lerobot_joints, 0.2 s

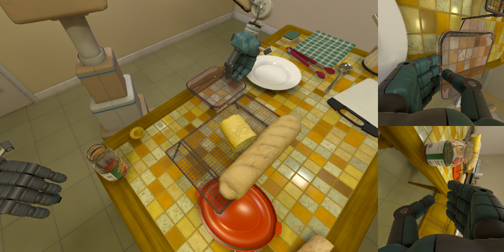R joints 37 14 45 76 -66 -87, 681 -96 121, 33 80 -50, 19 46 87, 30, tips 0 -30 181, 43 26 183, 14 26 183, -14 26 183, -43 26 183. L joints -7 61 61 -84 75 -104, 324 612 57, 18 -43 -88, 36 -81 47, 2, tips 0 15 180, 43 -12 184, 14 -12 184, -14 -12 184, -43 -12 184. Torso joints 673. Camera 911 241 588, -56 14 -81, 30 95 -4
{"right_j1.pos": 36.9, "right_j2.pos": 14.2, "right_j3.pos": 44.6, "right_j4.pos": 76.3, "right_j5.pos": -66.3, "right_j6.pos": -87.1, "right_grip.pos": 19, "right_thumb_x.pos": 0.0, "right_thumb_y.pos": -30.0, "right_thumb_z.pos": 180.5, "right_index_x.pos": 42.7, "right_index_y.pos": 26.3, "right_index_z.pos": 183.3, "right_middle_x.pos": 14.2, "right_middle_y.pos": 26.3, "right_middle_z.pos": 183.3, "right_ring_x.pos": -14.2, "right_ring_y.pos": 26.3, "right_ring_z.pos": 183.3, "right_little_x.pos": -42.7, "right_little_y.pos": 26.3, "right_little_z.pos": 183.3, "left_j1.pos": -7.0, "left_j2.pos": 60.9, "left_j3.pos": 61.2, "left_j4.pos": -84.2, "left_j5.pos": 75.0, "left_j6.pos": -103.7, "left_grip.pos": 1, "left_thumb_x.pos": 0.0, "left_thumb_y.pos": 15.2, "left_thumb_z.pos": 179.7, "left_index_x.pos": 42.7, "left_index_y.pos": -12.5, "left_index_z.pos": 183.7, "left_middle_x.pos": 14.2, "left_middle_y.pos": -12.5, "left_middle_z.pos": 183.7, "left_ring_x.pos": -14.2, "left_ring_y.pos": -12.5, "left_ring_z.pos": 183.7, "left_little_x.pos": -42.7, "left_little_y.pos": -12.5, "left_little_z.pos": 183.7, "t1.pos": 672.5}

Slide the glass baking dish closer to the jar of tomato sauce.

{"right_j1.pos": 36.8, "right_j2.pos": 14.2, "right_j3.pos": 44.6, "right_j4.pos": 76.3, "right_j5.pos": -66.3, "right_j6.pos": -87.1, "right_grip.pos": 20, "right_thumb_x.pos": 0.0, "right_thumb_y.pos": -29.8, "right_thumb_z.pos": 180.6, "right_index_x.pos": 42.7, "right_index_y.pos": 26.7, "right_index_z.pos": 183.4, "right_middle_x.pos": 14.2, "right_middle_y.pos": 26.7, "right_middle_z.pos": 183.4, "right_ring_x.pos": -14.2, "right_ring_y.pos": 26.7, "right_ring_z.pos": 183.4, "right_little_x.pos": -42.7, "right_little_y.pos": 26.7, "right_little_z.pos": 183.4, "left_j1.pos": -7.3, "left_j2.pos": 61.0, "left_j3.pos": 61.9, "left_j4.pos": -83.8, "left_j5.pos": 74.9, "left_j6.pos": -103.3, "left_grip.pos": 0, "left_thumb_x.pos": 0.0, "left_thumb_y.pos": 3.2, "left_thumb_z.pos": 173.9, "left_index_x.pos": 42.7, "left_index_y.pos": -6.2, "left_index_z.pos": 180.5, "left_middle_x.pos": 14.2, "left_middle_y.pos": -6.2, "left_middle_z.pos": 180.5, "left_ring_x.pos": -14.2, "left_ring_y.pos": -6.2, "left_ring_z.pos": 180.5, "left_little_x.pos": -42.7, "left_little_y.pos": -6.2, "left_little_z.pos": 180.5, "t1.pos": 672.6}
